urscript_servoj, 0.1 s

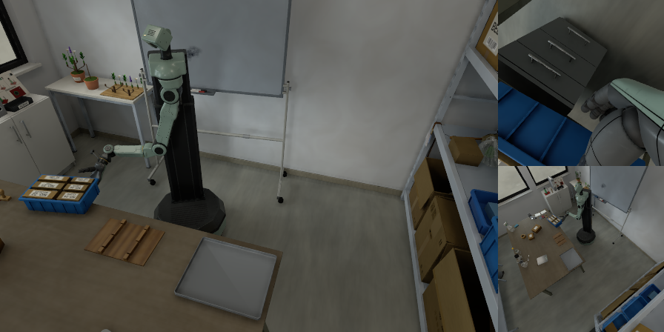R joints 101 12 78 63 -68 100, 191 -614 40, 81 -54 21, 17 -14 -98, 115, tips 20 -13 147, 28 125 149, 5 125 150, -16 126 146. Torso joints 572. Base. Camera 1835 97 1334, -77 16 -62, 20 98 2
servoj([1.7543, 0.2136, 1.3615, 1.1041, -1.1916, 1.7372])
rq_move(0)
set_thumb([0.020, -0.013, 0.147])
set_index([0.028, 0.125, 0.149])
set_middle([0.005, 0.125, 0.150])
set_ring([-0.016, 0.126, 0.146])
set_torso([0.572])
set_base([0.000, 0.000, 0.0000])

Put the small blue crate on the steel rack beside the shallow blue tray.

servoj([1.7471, 0.2180, 1.3565, 1.1029, -1.1851, 1.7402])
set_thumb([0.020, -0.013, 0.148])
set_base([0.000, 0.000, -0.0002])
